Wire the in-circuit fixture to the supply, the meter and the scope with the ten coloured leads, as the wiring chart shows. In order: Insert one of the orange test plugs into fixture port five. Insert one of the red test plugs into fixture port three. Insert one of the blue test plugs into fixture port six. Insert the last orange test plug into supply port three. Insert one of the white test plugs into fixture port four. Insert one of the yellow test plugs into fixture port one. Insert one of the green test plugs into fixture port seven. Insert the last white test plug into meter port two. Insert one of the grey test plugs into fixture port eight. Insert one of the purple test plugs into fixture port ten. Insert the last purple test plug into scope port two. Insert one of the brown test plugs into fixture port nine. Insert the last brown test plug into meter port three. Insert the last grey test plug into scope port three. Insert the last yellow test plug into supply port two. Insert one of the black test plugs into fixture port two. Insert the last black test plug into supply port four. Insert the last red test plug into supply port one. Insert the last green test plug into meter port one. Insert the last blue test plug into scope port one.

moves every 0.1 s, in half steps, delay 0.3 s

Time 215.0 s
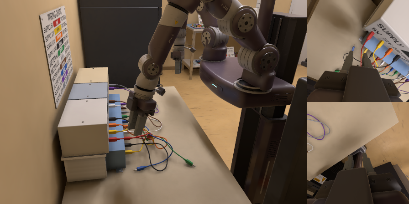C525 R531614599501598482531517593030e541491592 L484609428481598494430491571030e531494441

L572500511506424486500
L570502511504424486500
L565510511501424487500
L563520509498426486500
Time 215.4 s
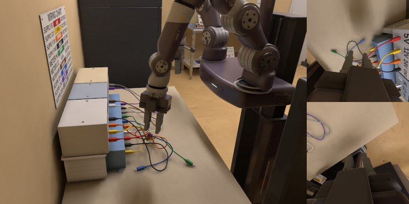C525 R532614599501598482531517593030e541491592 L499609430494600493402496521030e534491443

L557530509496424487500
L552540508494424487500
L548546507492426488500
L548548507488426487500
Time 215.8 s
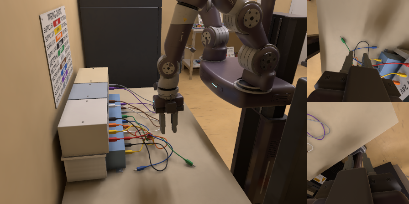C525 R532614599501598482531517593030e541491592 L511612432506600493404504471030e534491443

L548548507486426487500
Re502500499 L545546506485430490500e463542494
L535538505488448493500
L521528502491468496500
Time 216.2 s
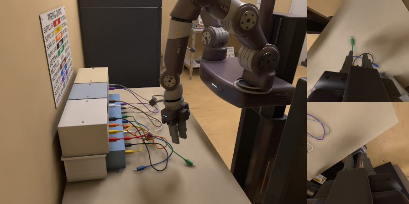C525 R531614599501598482531517593030e541491592 L522624434521597493441507420030e526501442

L515524502493478496500e494528500
L513524501495480495500
L513530501495482497500
L511536501496486499500
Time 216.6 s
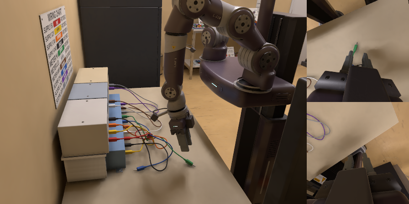C525 R531614599501598482531517593030e542491592 L527631435528596493468503405030e522508441

L511534501496490499500
L509522502e534532509
L504510501
hold
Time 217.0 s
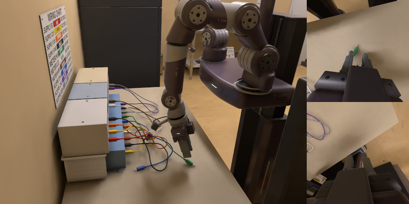C525 R532614599501598482531517593030e542491592 L529639435531595493479500402030e526517443

hold
hold
hold
L502504501506512513500
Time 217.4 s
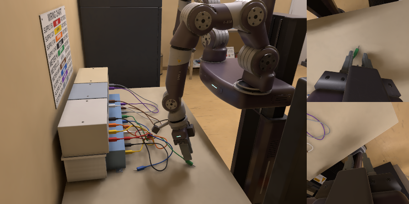C525 R532614599501598482531517593030e542491592 L529640436531595493479500402030e528518443

L502508501513522525500
L503510503514524529500
Re498500501 L503512503513524530500e531498485
L501512504511524530500
L503514503508524529500
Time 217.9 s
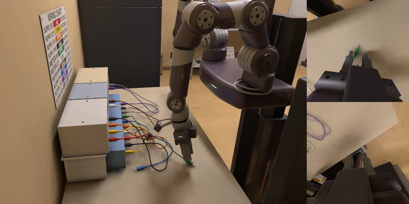C525 R531614599501598482531517593030e542491592 L530642436519598496469502405030e532517441

L502518501505516517500
L502520499
L502518499
L502514499
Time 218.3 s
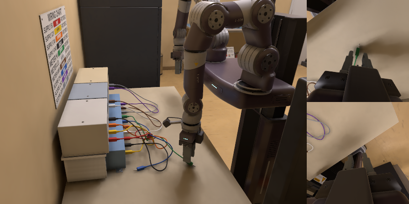C525 R532614599501598482531517593030e542491592 L530644437500600501453501412030e536518438

L500510500
L502506499500500500470
L501504498
hold
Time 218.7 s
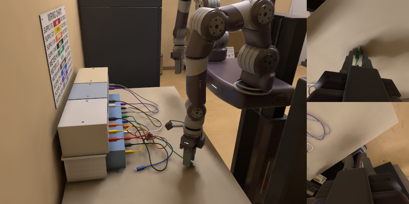C525 R532614599501598482531517593030e542491592 L530648437497600502451501413030e536522437

hold
hold
hold
L502492499
